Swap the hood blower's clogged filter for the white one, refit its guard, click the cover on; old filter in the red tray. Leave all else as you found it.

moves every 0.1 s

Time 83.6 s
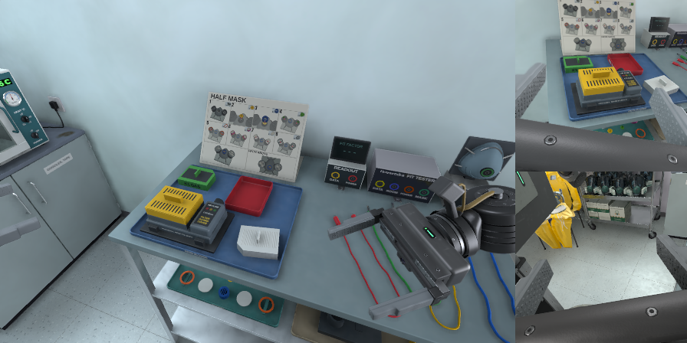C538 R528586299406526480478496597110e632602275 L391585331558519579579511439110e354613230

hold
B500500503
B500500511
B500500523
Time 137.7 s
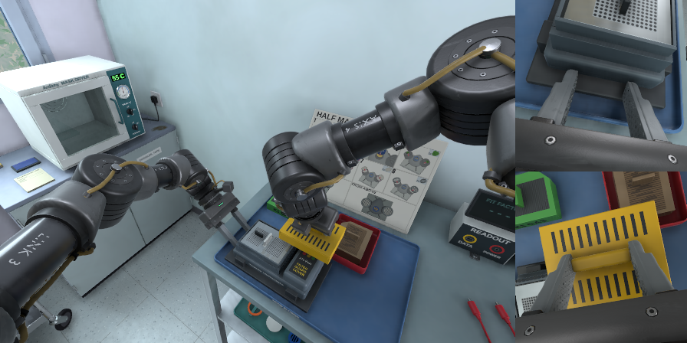C538 R527624352529586541582500443057e554527316 L486653365564564456443500418049e430576330

R438501506
R448502505
R462505504
R479510503
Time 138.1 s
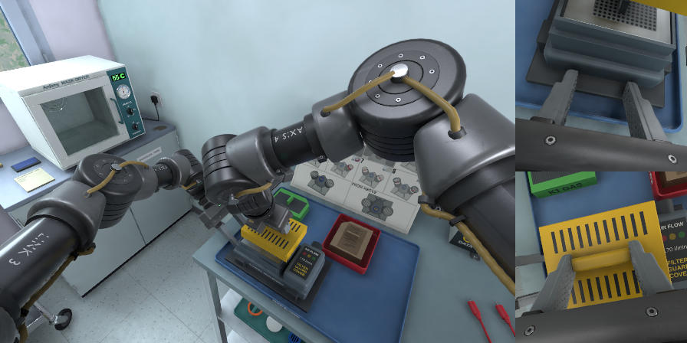C538 R506625354529586541582500443057e535532314 L486653365564564456443500418049e431576330

R492513503
R499511502
hold
hold
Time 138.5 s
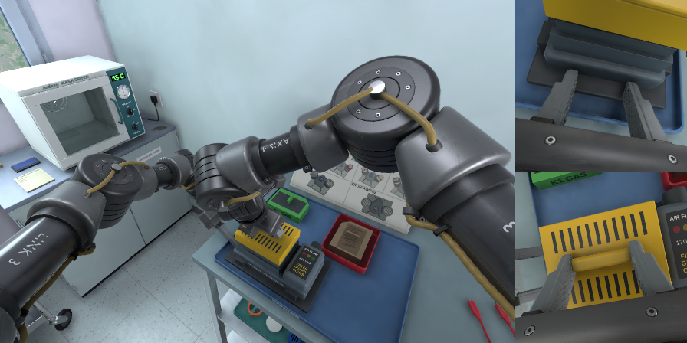C538 R503628354529586541582500443057e532535314 L486653365564564456443500418049e430576330

hold
R501501502500500502500
R503503502499500503500
R503504502
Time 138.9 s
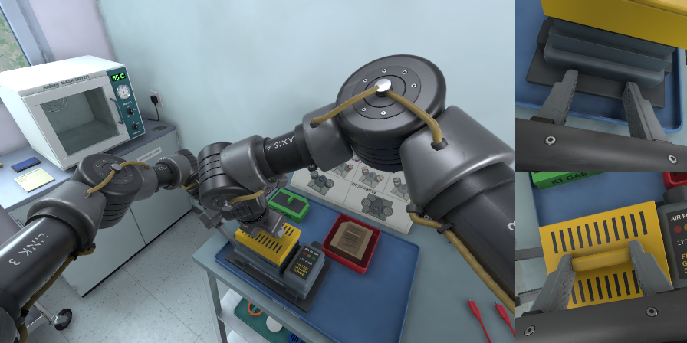C538 R504629354527587541582502443057e534535315 L486653365564564456443500418049e430576330

R502504501499500501500
R498504501
R496503501
R496503501500500499500
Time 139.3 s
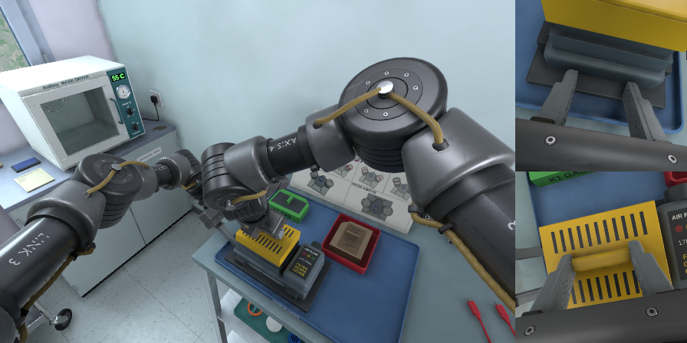C538 R504630354526588540582502443057e534536315 L486653365564564456443500418049e430576330

R497504501501500498500
R498506501501500498500
R499508501
R500509502
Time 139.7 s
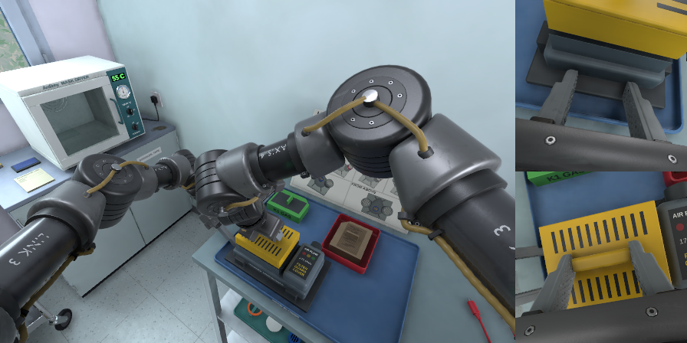C538 R503632354529586541582500443057e531538315 L486653365564564456443500418049e430576330

R501510502
R500510502499500501500
R500512502
hold
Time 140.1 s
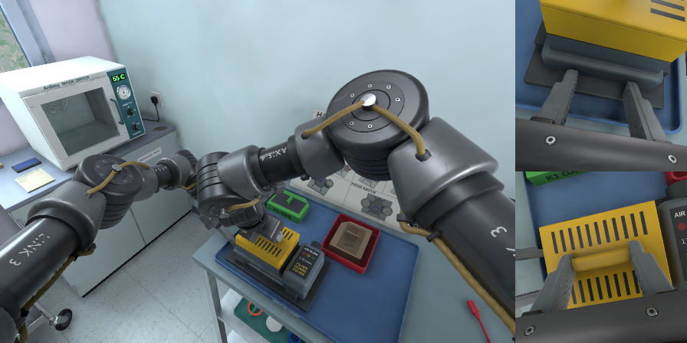C538 R504633355529586542582500443057e531539316 L486653365563564456443500418049e430577331

hold
R500515502497500501500
R500518502
R500518502
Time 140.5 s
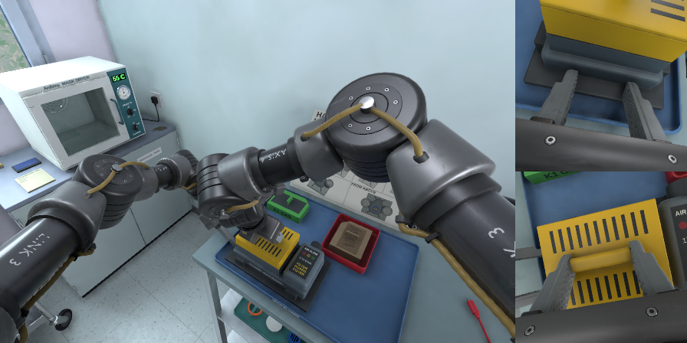C538 R504634354529587541582500443057e531540316 L486653365563564456443500418049e430577331

hold
hold
R500509502
R500505502499500500500e499498499
R500501502500500500500
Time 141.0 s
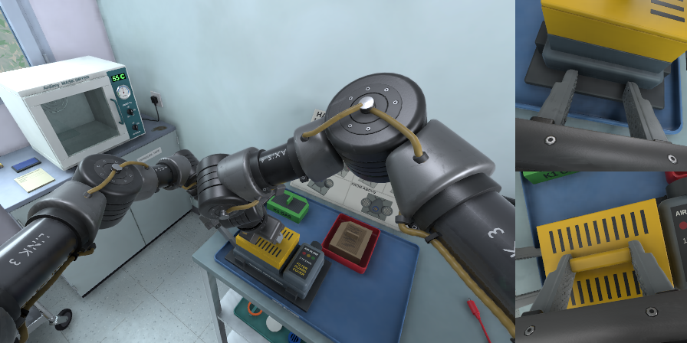C538 R504634354529587541582500443057e531539315 L486653365563564456443500418049e430576331

R500497502
R499496502
hold
hold
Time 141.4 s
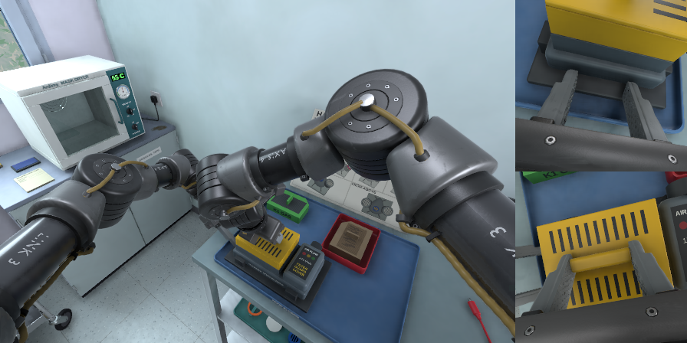C538 R503634353528587541582500443057e531538314 L486653364564564456443500418049e430576330

hold
R500498502501500499520
hold
hold
R499501501
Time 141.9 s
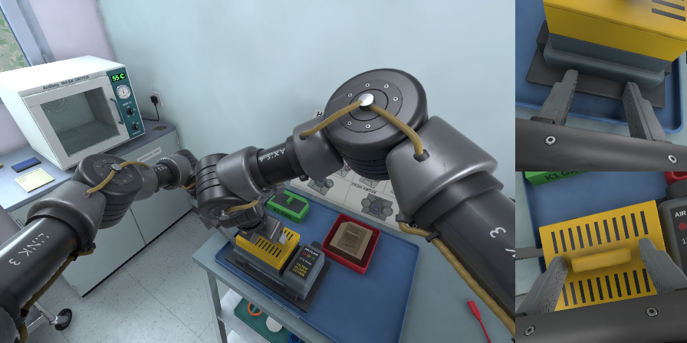C538 R504633354529586542582500443077e531538315 L486653365564564456443500418049e430576330

hold
hold
R500500501
R500494501 L499503500
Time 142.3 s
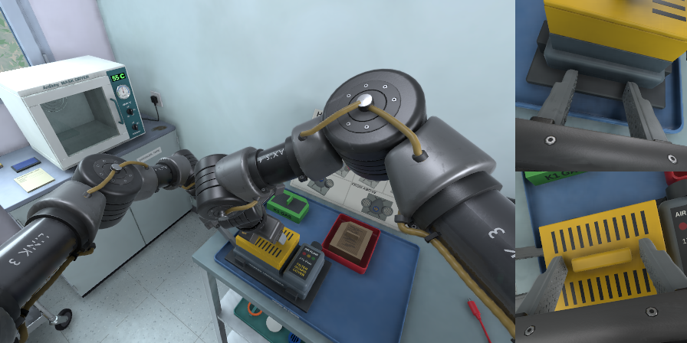C538 R503633354529586542582500443077e530538314 L486653364563564456443500418049e430576330

R501485501500500500503 L498496501
R504471498 L495483503
R508462491500500500511e507460489 L491469506
R518464478e516456489 L483463511
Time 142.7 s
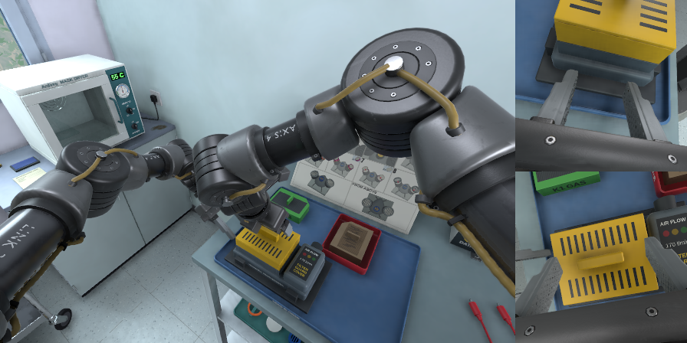C538 R506621351529586542582500443088e533528311 L484645365563564457443500418049e427570330

R528471466500500500508e523459489 L477464515
R534479463e526465490 L475468518
R533484466499500500503e519465486 L478473516
R525489474e513473488 L484480512
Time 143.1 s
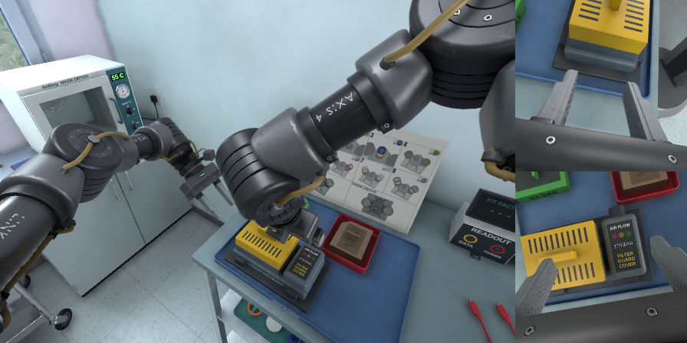C538 R518612337529586542582500443099e542512307 L474632373563565457443500418049e425563331

R516493481e508485492 L489488507
R507497490 L494494503
R502500497
hold
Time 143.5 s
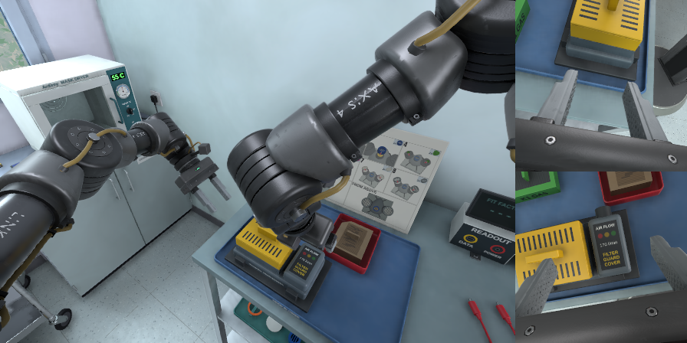C538 R521610333529586542582500443099e545508305 L472629374563565457443500418049e425561331

hold
hold
hold
hold
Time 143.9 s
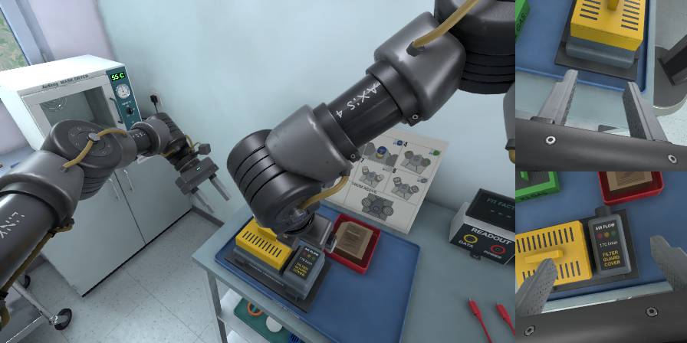C538 R521611333529586541582500443099e544508305 L472629374563565457443500418049e425561331

R501500498
hold
hold
hold
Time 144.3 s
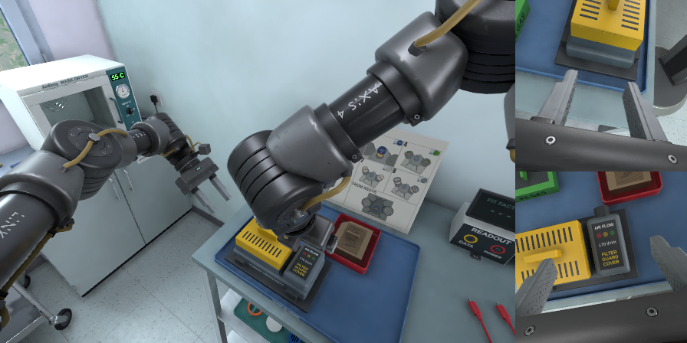C538 R522611333529586541582500443099e544508305 L472630374563565457443500418049e425561331

hold
hold
hold
hold
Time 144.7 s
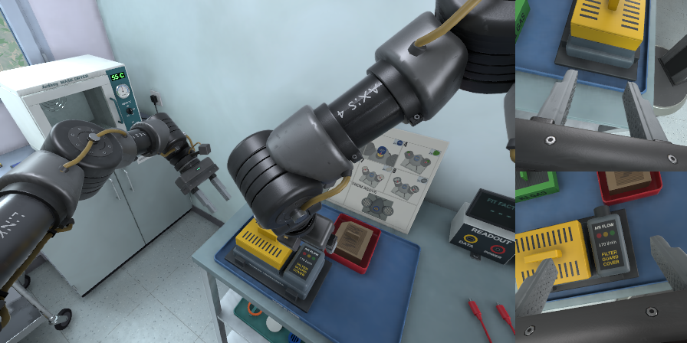C538 R522611333529586541582500443099e545508305 L472630374563565457443500418049e425561331

hold
hold
hold
hold
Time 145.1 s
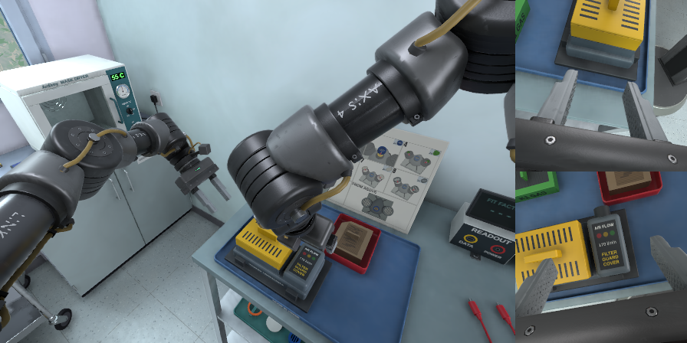C538 R522611333529586541582500443099e545508305 L472630374563565457443500418049e425561331

done
